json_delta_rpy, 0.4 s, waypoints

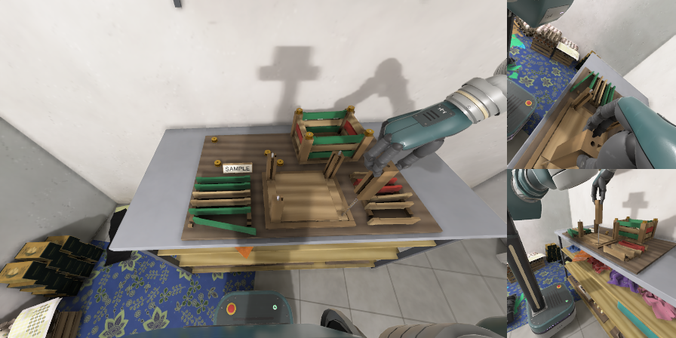R 352 -313 1070, -1 1 -100, 0 100 1, 25, tips 15 26 124, 24 66 125, 6 66 125, -10 43 56, -22 42 51. Base. Camera 128 -30 1356, 63 0 -77, -2 -100 -2

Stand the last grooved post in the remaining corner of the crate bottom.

{"arm": {"position": {"x": -0.6, "y": -0.2, "z": -77.0}, "rotation": {"roll": -0.1, "pitch": 0.0, "yaw": 0.4}, "grip": 0.11, "thumb": {"thumb_x": 1.0, "thumb_y": 13.5, "thumb_z": -3.4}, "index": {"index_x": -1.0, "index_y": -7.5, "index_z": -1.9}, "middle": {"middle_x": -0.3, "middle_y": -6.6, "middle_z": -2.2}, "ring": {"ring_x": -0.3, "ring_y": -0.6, "ring_z": 0.3}, "little": {"little_x": 0.7, "little_y": -0.8, "little_z": 0.6}}, "base": {"forward": 0.1, "left": 0.1, "turn_left": 0.0}}
